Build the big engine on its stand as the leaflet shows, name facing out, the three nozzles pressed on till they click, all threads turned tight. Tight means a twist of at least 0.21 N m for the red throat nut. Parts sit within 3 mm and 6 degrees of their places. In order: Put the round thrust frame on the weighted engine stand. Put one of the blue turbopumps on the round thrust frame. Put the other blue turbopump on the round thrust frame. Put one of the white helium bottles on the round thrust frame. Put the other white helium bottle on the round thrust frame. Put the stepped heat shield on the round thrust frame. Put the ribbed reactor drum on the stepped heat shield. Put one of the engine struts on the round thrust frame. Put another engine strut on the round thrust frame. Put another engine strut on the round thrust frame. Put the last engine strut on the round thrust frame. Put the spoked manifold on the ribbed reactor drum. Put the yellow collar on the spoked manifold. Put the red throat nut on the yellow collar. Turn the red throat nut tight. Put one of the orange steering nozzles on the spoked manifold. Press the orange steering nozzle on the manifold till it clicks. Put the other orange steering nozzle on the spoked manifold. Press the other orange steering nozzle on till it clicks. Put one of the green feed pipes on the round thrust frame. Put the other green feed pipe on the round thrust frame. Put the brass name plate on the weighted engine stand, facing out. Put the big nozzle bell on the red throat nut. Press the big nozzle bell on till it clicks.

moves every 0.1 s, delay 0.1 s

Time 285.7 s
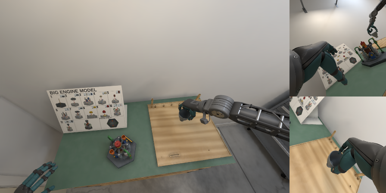C552 R558639328500600501442499581037t516512625i514583625m506545563r490543556e638567249 L403644252533564569472576442096t515512623i521394624m504394625r487393622e387579134

R448486477500491500500
R449487478500491500500
R449487478499491500500
R449486478499491501500e477489526
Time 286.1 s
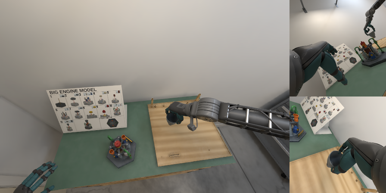C552 R537633318500600501432499573037t516512625i514583625m506545563r490543556e632564257 L403643252533564569472576442096t515512623i521394624m504394625r487393622e387579134

R449486478500491500500e473486527
R449486478500492500500
R449487477500492500500
R449486478500491501500
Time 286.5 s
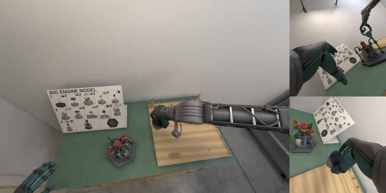C552 R519629310500600501425500566037t516512625i514583625m506545563r490543556e622559267 L403643252533564569472576442096t515512623i521394624m504394625r487393622e387579134

R449487478500491501500e463488524
R449487478500491500500
R449486478500491500500
R449487478500491500500
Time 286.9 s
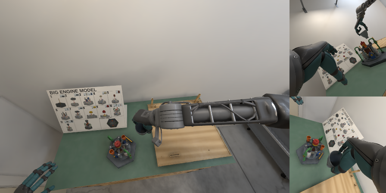C552 R495623300500600501416499554037t516512625i514583625m506545563r490543556e607555277 L403643252533564569472576442096t515512623i521394624m504394625r487393622e387579134

R449487478500492501500e455490516
R451488478500492501500e455490513
R455491480500492501500t499517498e459493510
R464496484500494500500
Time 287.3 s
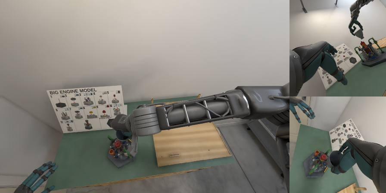C552 R475618291499600501410499544037t515512625i514583625m506545563r490543556e589551284 L403643252533564569472576442096t515512623i521394624m504394625r487393622e387579134

R476501490500496500500
R488502495
hold
hold
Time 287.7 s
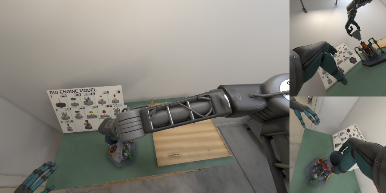C552 R467618287499600500408499540037t514512625i514583625m506545563r490543556e579551286 L403643252533564569472576442096t515512623i521394624m504394625r487393622e387579134

hold
R501501500500500502500
R501503501
R501506501499500503500
R500508501
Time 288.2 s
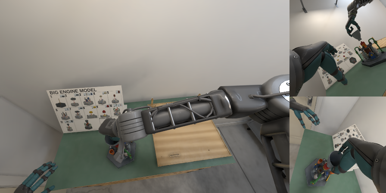C552 R467619287497600500408498540037t514512625i514583625m506545563r490543556e579552286 L403643252533564569472576442096t515512623i521394624m504394625r487393622e387579134

R501509500
R500509500
R500507500
R500505500
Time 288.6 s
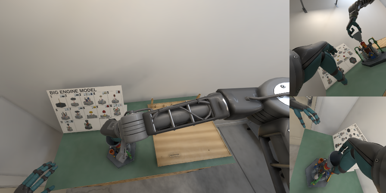C552 R467622287496600500408496540037t514512625i514583625m506545563r490543556e580554287 L403643252533565569472576442096t515512623i521394624m504394625r487393622e387579134

R500502500
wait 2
R500500500t500508500i501491500
R500499500t500501500i500500501
Rt500498500i500502500
Rt500496500i500504500
